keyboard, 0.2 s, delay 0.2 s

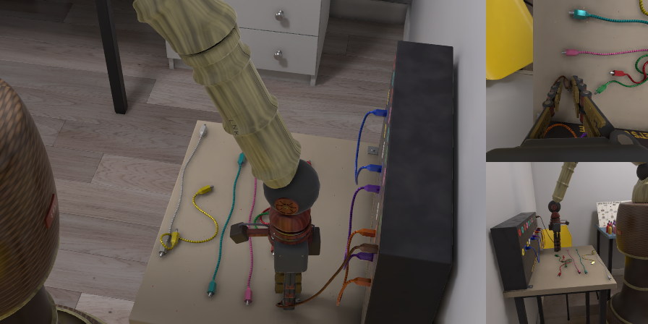R 70 1084 710, 2 100 0, 0 0 100, 22. Camera 1878, -1 73 69, 100 1 0

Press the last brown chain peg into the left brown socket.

> a3 f3
